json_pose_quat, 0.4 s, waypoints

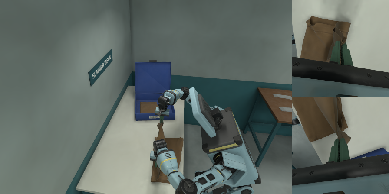R 518 -161 250, 4 0 -100, 100 1 4, 2. L 502 213 158, 3 -1 -100, 100 1 3, 4. Base. Camera 444 1058 1292, 14 -82 -55, -99 -17 1
{"right": {"position": [0.518, -0.161, 0.250], "rotation": [0.014, 0.705, 0.709, 0.015], "gripper": 0.002}, "left": {"position": [0.502, 0.213, 0.158], "rotation": [0.014, 0.702, 0.712, 0.009], "gripper": 0.004}, "base": [0.000, 0.000, 0.000]}

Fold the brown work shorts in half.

{"right": {"position": [0.546, -0.157, 0.265], "rotation": [0.027, 0.705, 0.709, 0.027]}, "left": {"position": [0.518, 0.214, 0.165], "rotation": [0.023, 0.701, 0.712, 0.020], "gripper": 0.002}, "base": [0.001, 0.000, 0.000]}
